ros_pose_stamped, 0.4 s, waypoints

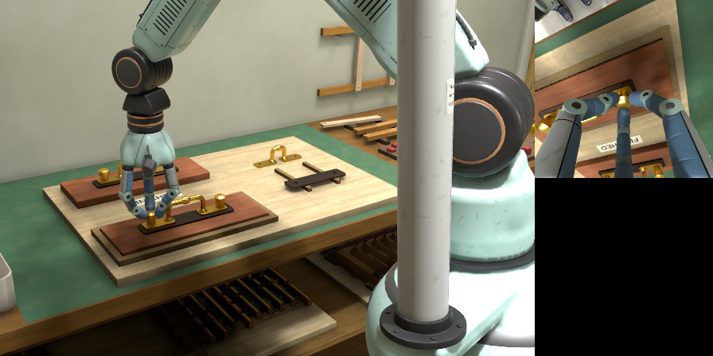R 483 146 75, 0 0 -100, 89 45 0, 16, tips 0 -16 147, 14 8 146, -14 8 146. Base. Camera -360 732 575, 63 -66 -40, -72 -70 2
pose: {position: {x: 0.4834, y: 0.1460, z: 0.0755}, orientation: {x: 0.525, y: 0.851, z: 0.000, w: 0.000}}
gripper: {position: 0.0156}
thumb: {thumb_x: 0.0000, thumb_y: -0.0156, thumb_z: 0.1468}
index: {index_x: 0.0139, index_y: 0.0077, index_z: 0.1464}
middle: {middle_x: -0.0140, middle_y: 0.0077, middle_z: 0.1458}
base: {forward: 0.0000, left: 0.0000, turn_left: 0.000}

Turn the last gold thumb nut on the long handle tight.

pose: {position: {x: 0.4834, y: 0.1462, z: 0.0744}, orientation: {x: 0.843, y: 0.538, z: -0.001, w: 0.000}}
gripper: {position: 0.0005}
thumb: {thumb_x: 0.0000, thumb_y: -0.0092, thumb_z: 0.1441}
index: {index_x: 0.0077, index_y: 0.0037, index_z: 0.1434}
middle: {middle_x: -0.0081, middle_y: 0.0043, middle_z: 0.1436}
